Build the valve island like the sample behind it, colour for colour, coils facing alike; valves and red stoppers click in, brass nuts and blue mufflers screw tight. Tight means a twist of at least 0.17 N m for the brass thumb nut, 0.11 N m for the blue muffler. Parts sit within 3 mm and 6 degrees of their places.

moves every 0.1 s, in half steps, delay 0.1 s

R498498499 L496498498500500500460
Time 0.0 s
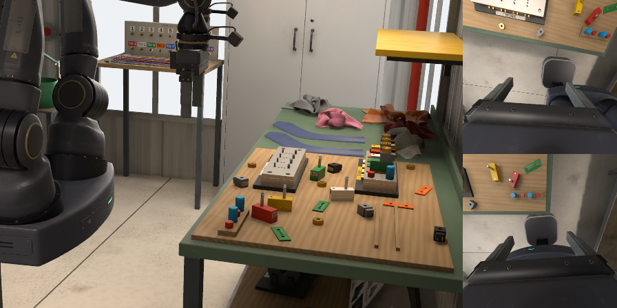C515 R480568587500600500487500401110e402498583 L477560666500600500487500401110e400497680

L502504496500498500460
L507512495500496500460
R497500496 L517528488500492500500
L529546483500486500500
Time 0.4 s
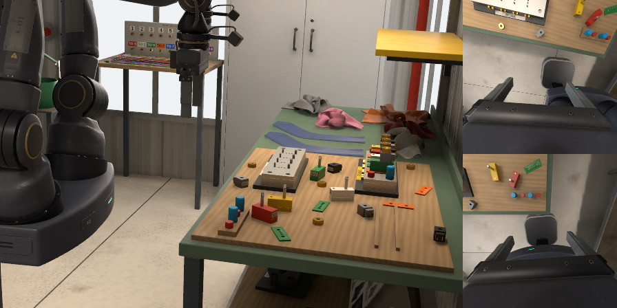C515 R480568587500600500487500401110e402498583 L478561666500600500488500401110e402497680

L543568477501478498460
L556586473501472498460
L570596468500466500471
L578596466500462500500
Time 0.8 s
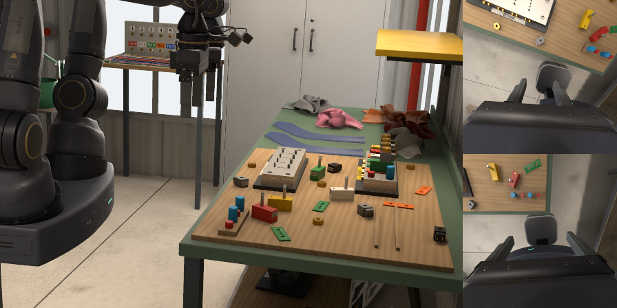C515 R480568587500600500487500401110e402498583 L487575662500600500503500400054e413496678

L582582466501460498500
L583558468501460498500
L591540467499458497500
L601532464499452497500
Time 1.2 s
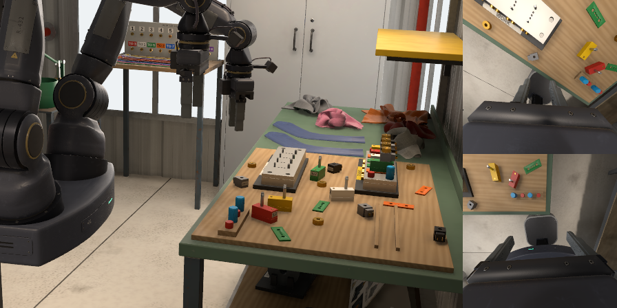C515 R480568587500600500487500401110e402498583 L506593655499600500534501406039e436499673

L609530457501448498500
L616532449501444498500
L617532442501444498500
L617532438499444497500
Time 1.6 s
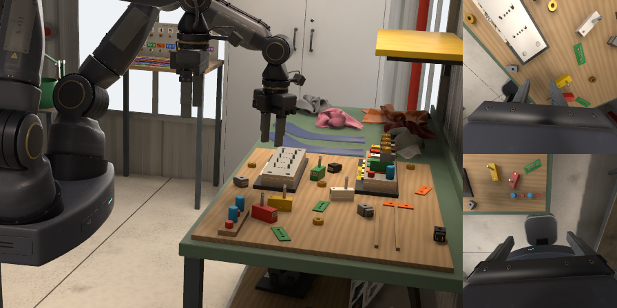C515 R480568587500600500487500401110e402498583 L530600646499600500566501425039e457508663

L604528441499450497500
L587524448501456498500
L571532453501464498500
L553548462499474497500
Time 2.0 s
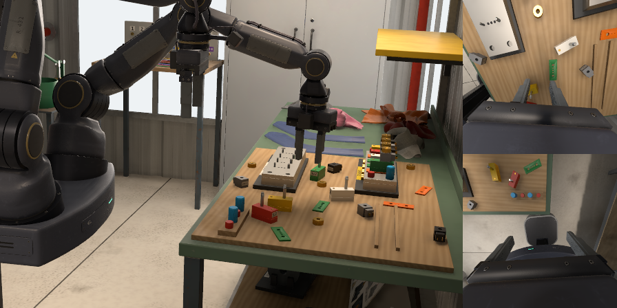C515 R480568586500600500487500401110e402498583 L549606635499600500586501449039e475524650

L534566477499482497500
L521578486498488499500
L511570492500494500500
L502552496
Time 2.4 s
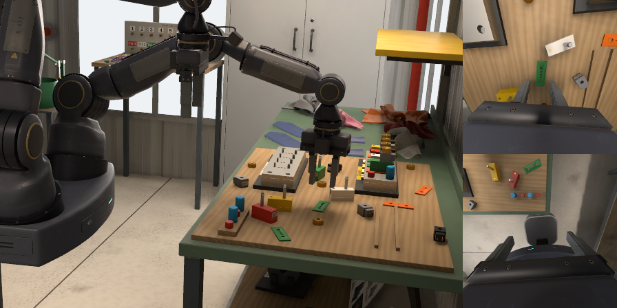C515 R480568586500600500487500401110e402498583 L558621629499600500593500464039e484538644

L498530499
L497514501
hold
hold
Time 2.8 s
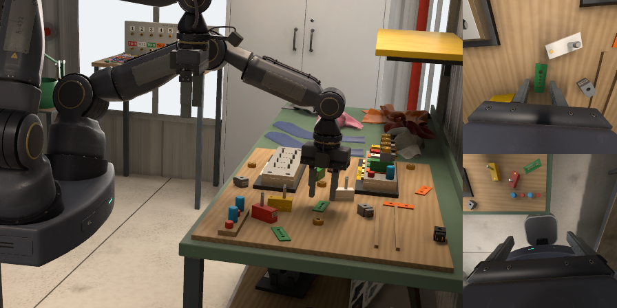C515 R480568586500600500487500401110e402498583 L558627629500600500593501464039e485542644

hold
hold
L496498498
L495496497
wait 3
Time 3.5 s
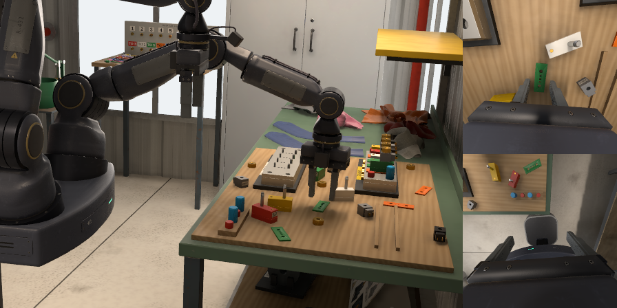C515 R480568586500600500487500401110e402498583 L558627629500600500593500464039e485542644

L499504502
L499512502
L499522502
L498526499
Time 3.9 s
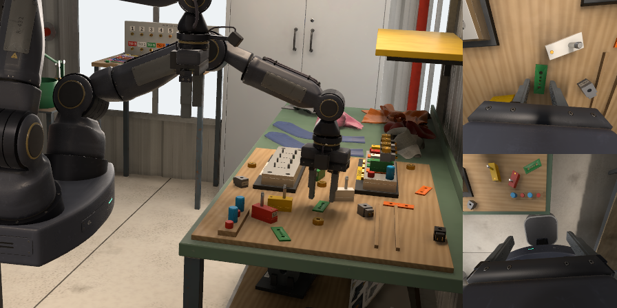C515 R480568586500600500487500401110e402498583 L558629630500600500593500464039e486543644

L498522499
L498512499
hold
hold
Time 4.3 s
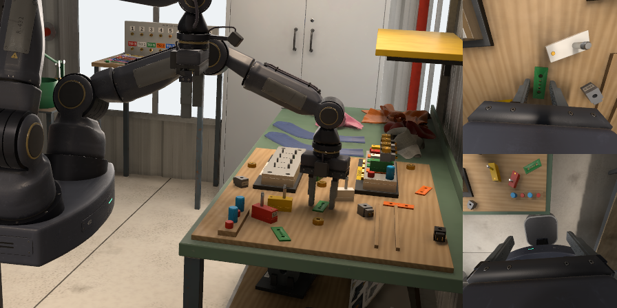C515 R480568586500600500487500401110e402498583 L558633630500600500593500464039e487545643

L498500499500502500481
hold
hold
hold
hold
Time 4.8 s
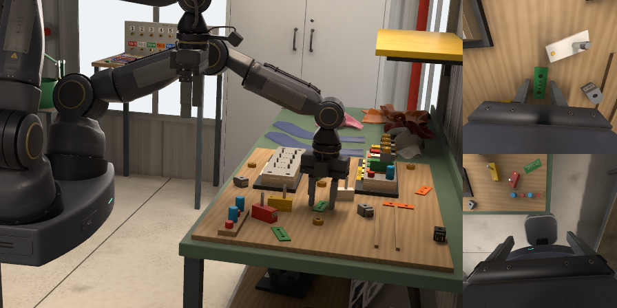C515 R480568586500600500487500401110e402498583 L558633630500600500593500463037e487545644

L496498500
hold
hold
hold
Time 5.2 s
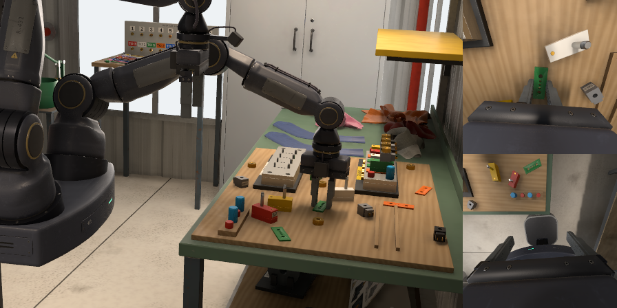C515 R480568586500600500487500401110e402498583 L558633630500600500593500463025e487545644

L497488501
L497474501
L497452505501504498500
L494434512501508498500
L489426530500518500500
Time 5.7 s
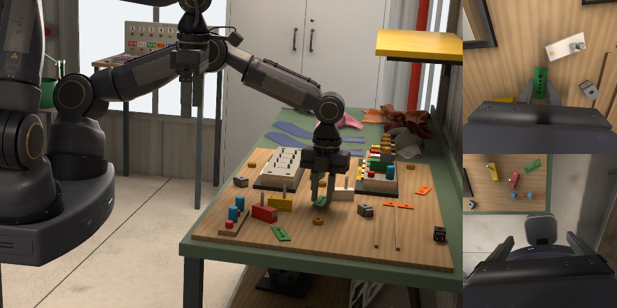C515 R480568586500600500487500401110e402498583 L558628630500600500593500462025e485542644

L485434551499530502500
L481454578499544502500
L475472597500556500500
L472484618500568500500
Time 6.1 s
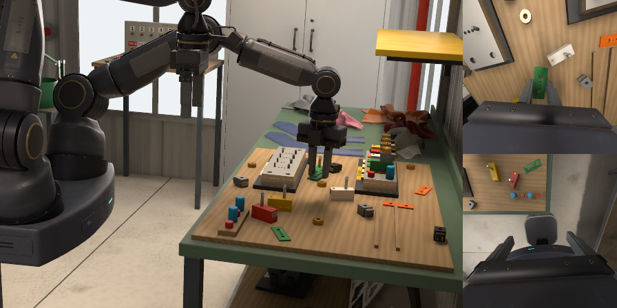C515 R480568586500600500487500401110e402498583 L556615640500600500583500444025e481533651

L469488628500574500500
L467492631500576500500
L469492628500576500500
L470492626500576500500
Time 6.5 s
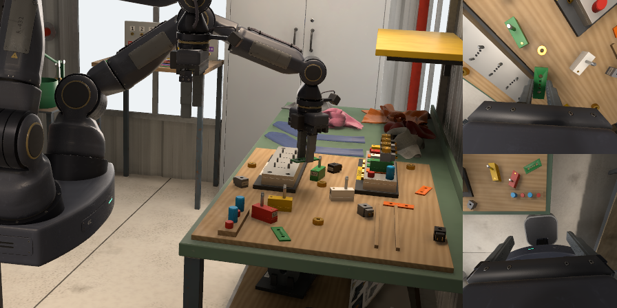C515 R480568587500600500487500401110e402498583 L550613666500600500545500411025e475528667

L472492618502570501500
L474492599502560501500
L480494579500548500500
L485508555500534500500
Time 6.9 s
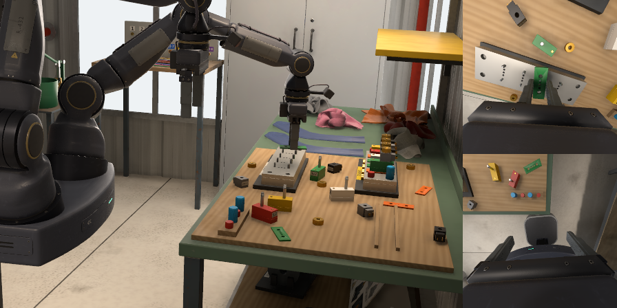C515 R480568587500600500487500401110e402498583 L544612691500600500497500400025e470528681

L488522537501524498500
L495528515
L496522503
L496514498
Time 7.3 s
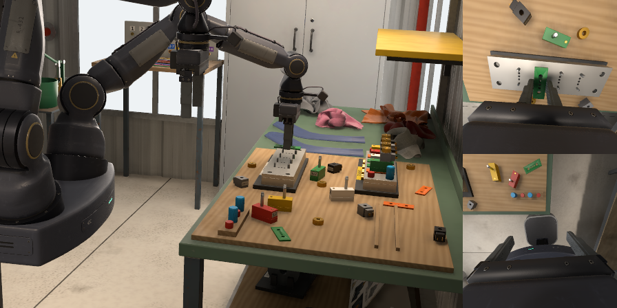C515 R480568587500600500487500401110e402498583 L542615699500600500479500402025e469530686

L498504499500502500500
L498498499
L498496499500500500500
hold
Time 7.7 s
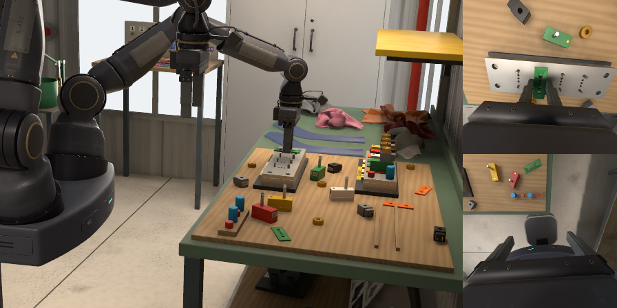C515 R480568587500600500487500401110e402498583 L542618700500600500478500403025e470531686

hold
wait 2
L496502498
L497506496e503508508
L498510499
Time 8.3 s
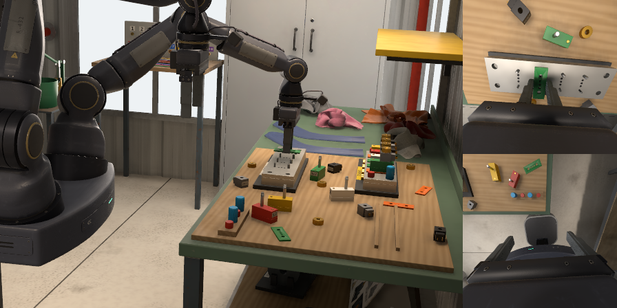C515 R480568587500600500487500401110e402498583 L542618700500600500478500402025e470531686

L498512499
L498514499
L496514498
L496510498
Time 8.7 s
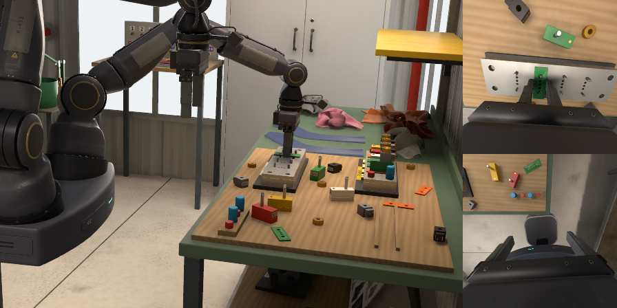C515 R480568587500600500487500401110e402498583 L542621700500600500478500402025e470532687

L498506499
L498502499
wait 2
L498500499500500500510
L498500499500500500509
hold
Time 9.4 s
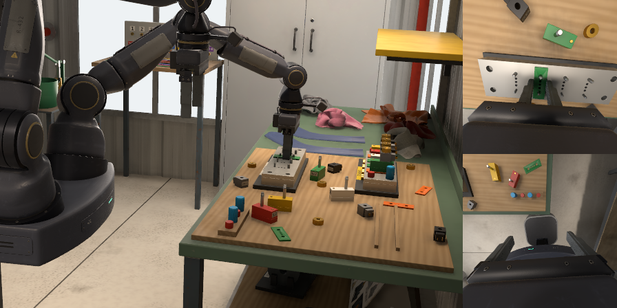C515 R480568587500600500487500401110e402498583 L542622700500600500478500402025e471533687

hold
hold
hold
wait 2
R495506493 L497490496
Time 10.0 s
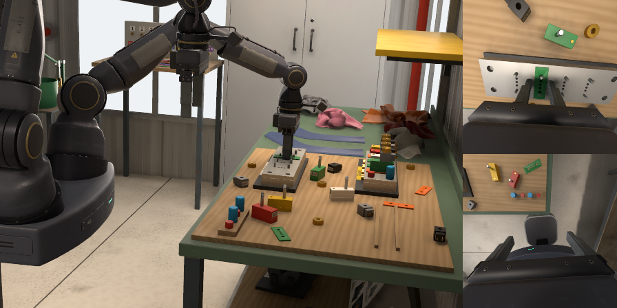C515 R480568587500600500487500401110e402498583 L542622700500600500478500402034e471533687

R492516485 L496478494500502500500
R486532470 L497458485500504500500
R480546456500502500500 L494448472500508500506
R473560439 L492454449500514500500
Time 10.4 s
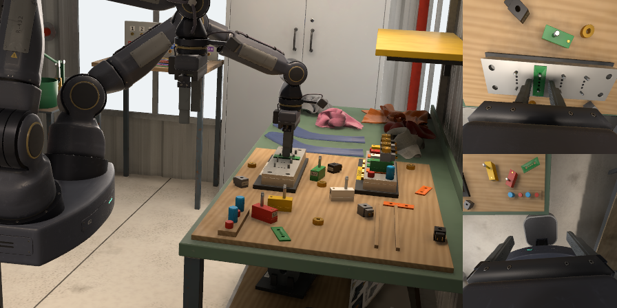C515 R479571584500600500487500401110e401498582 L542618699500600500477500403034e470531686

R466568422500502500500 L491470428500520500500
R458564402501504498500 L488484400500528500500
R454550392 L485490383500532500500
R450532383500504500500 L485492371500536500500
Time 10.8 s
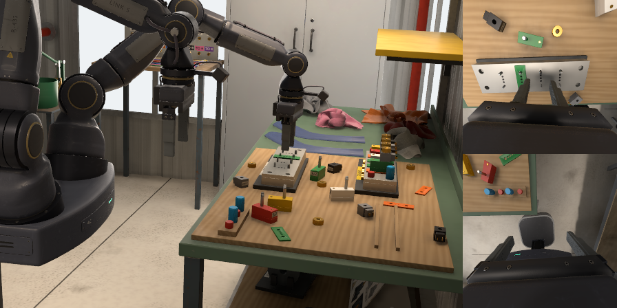C515 R472585568500600500484500401110e400496576 L540612685500600500464500407040e467525682

R449516380 L485494367500538500500
R448504377498504499500 L484494364500538500500
R448496377498504499500 L483494366500538500500
R449494380497504501500 L483494366500538500500
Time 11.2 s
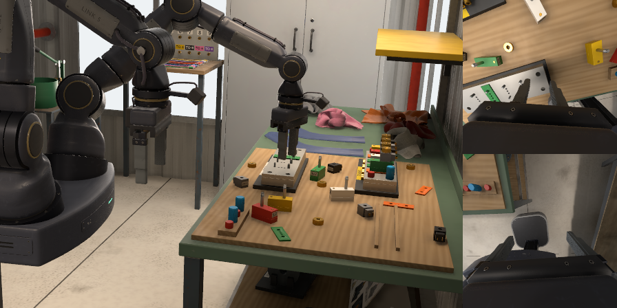C515 R463590547500600501483501402110e396492563 L538611661500600500443500418040e468521673

R453494389497504501500e489498465 L484496368500536500500
R460492406497504501500e497500476 L485494367500536500500
R468492426e500500482 L484494368500538500500
R477494448 L483494366498540499500
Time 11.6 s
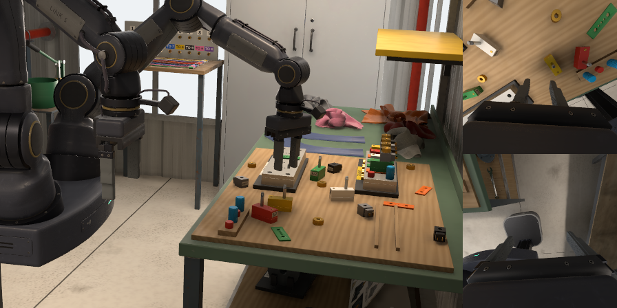C515 R453589521500600501480501402110e393491554 L535610629500600501421500439040e471520662

R484496470500502500500 L485496371498538499500
R491496487 L485500374500536500500
L485506383500532500500
L486524399500528500500
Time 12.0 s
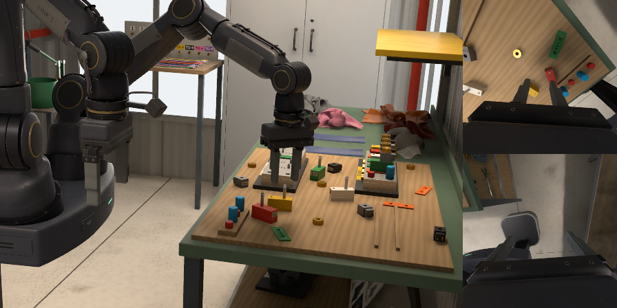C515 R450588513500600501478501402110e393491552 L532609605500600501408500460040e475524648

L491540426498522499500
L493560452498514499500
L495568470498508499500e522540480
L497556487
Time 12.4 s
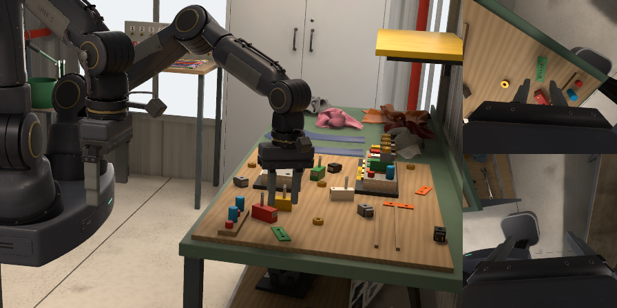C515 R449588513500600501478501402110e393491552 L530618584500600501402500479040e479531637

L497540496500502500500
L497520501
L497508501
L499500502
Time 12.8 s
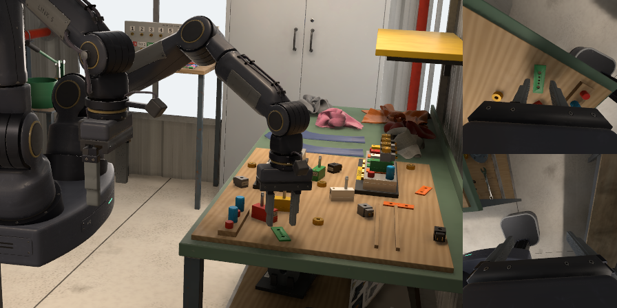C515 R449588513500600501478501402110e393491552 L530627583500600501402500481040e481536635

L499500502
hold
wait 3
L498498504
R496496503
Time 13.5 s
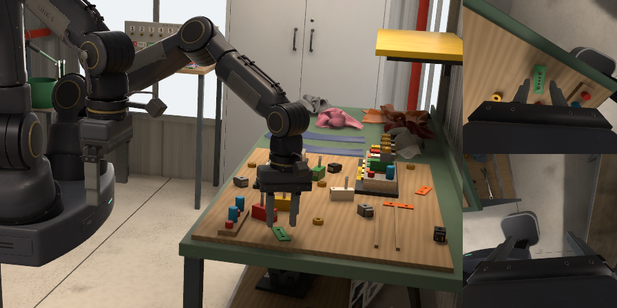C515 R449588513500600501478501402110e393491552 L530627583500600501402500481040e481536635

hold
hold
hold
L499506502
L501514503
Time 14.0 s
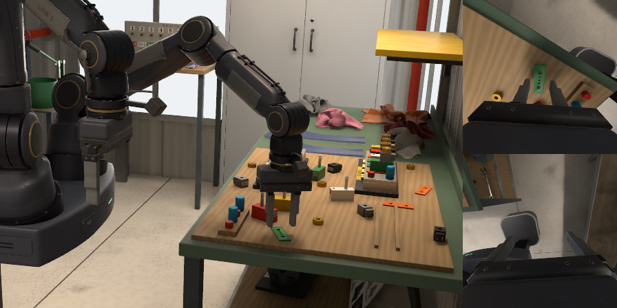C515 R449588513500600501478501402110e393491552 L530627583500600501402500481040e481536635

L501520503
L499522502
L497518501
L497512501
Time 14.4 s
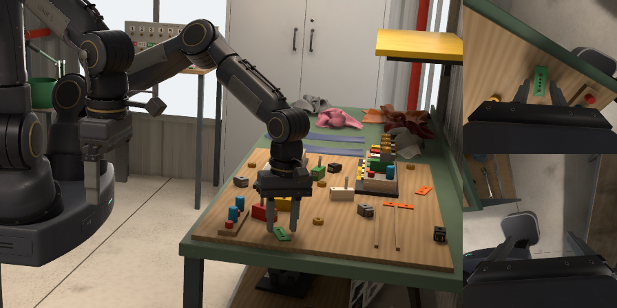C515 R449588513500600501478501402110e393491552 L530631583500600500402500481040e482538635

L499504502
hold
L499500502500500500481
hold
hold
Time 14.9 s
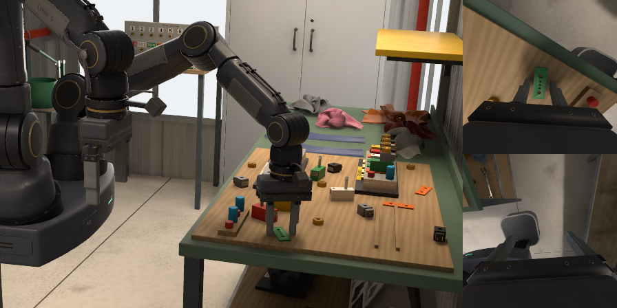C515 R449588513500600501478501402110e393491552 L530633583500600500402500481040e483539634

hold
hold
hold
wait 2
L496488503
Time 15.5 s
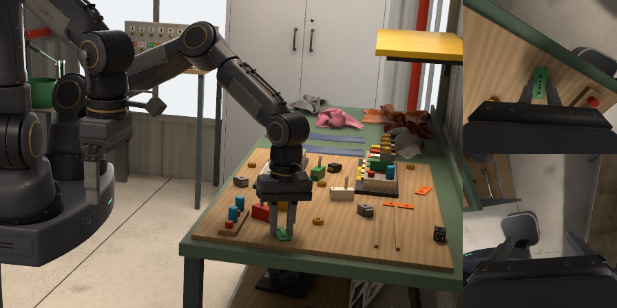C515 R449588513500600501478501402110e393491552 L530633583500600501402500481025e483539634

L496474503
L498450508498498499500
L500432518500494500500
L502426541500488500500
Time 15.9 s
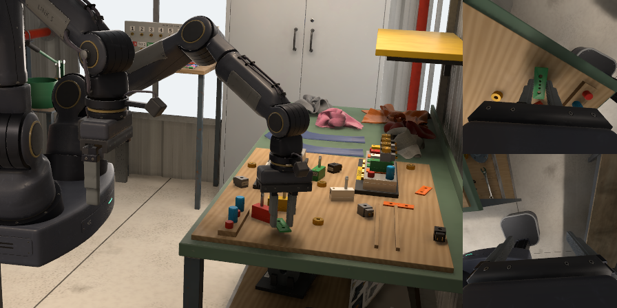C515 R449588513500600501478501402110e393491552 L530626584500600500402500480025e481536636

L504432563500480500500
L508452594500470500500
L510468617500464500500
L510482631500460500500
